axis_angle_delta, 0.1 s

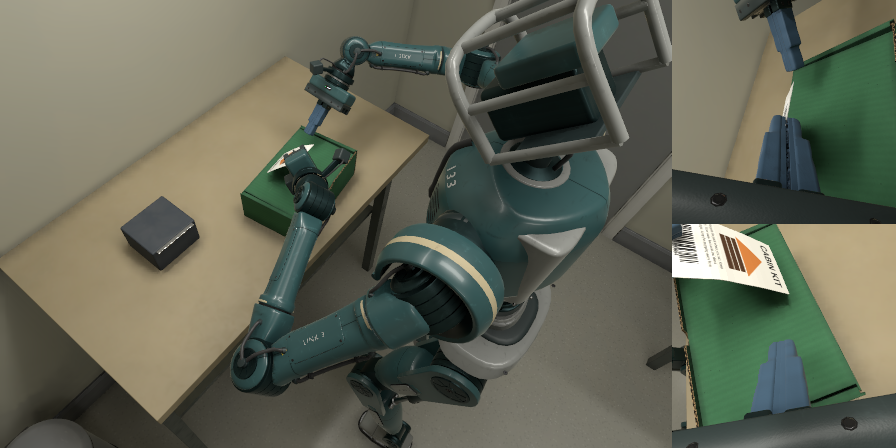R 525 -94 142, 5 71 -70, 100 -6 1, 0. L 456 19 187, 66 -63 -41, -57 -6 -82, 0. Base. Camera -5 572 973, 31 -48 -82, -80 -60 5

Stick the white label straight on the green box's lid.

right position: 0.0 0.0 0.0; gripper: 0.0
left position: -1.0 -2.8 -1.4; rotation: -0.04 0.19 0.98 0.8; gripper: 0.0
base: 0.0 0.0 0.0
